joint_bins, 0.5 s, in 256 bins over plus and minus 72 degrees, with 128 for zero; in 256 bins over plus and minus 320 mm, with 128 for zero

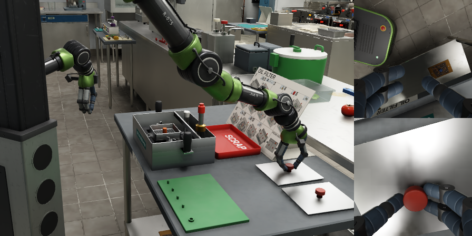R joints 36 32 38 -23 -33 -145, 560 -598 32, 0 0 -100, -57 82 0, 21, tips 0 -18 145, 12 21 147, -12 19 147. L joints -18 -16 121 -20 -70 -149, 412 149 164, 0 0 -100, 98 21 0, 22, tips 0 20 145, 12 -19 147, -12 -19 146. Torso joints 815. Base. Camera -770 -784 650, 85 40 -33, 43 -90 2

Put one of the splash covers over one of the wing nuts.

127 111 167 137 106 117 10 128 132 126 128 125 127 128 125 126 128 128 128 128 128 128 45 128 128 128 128 128 128 128 128 128 128 128 128 128
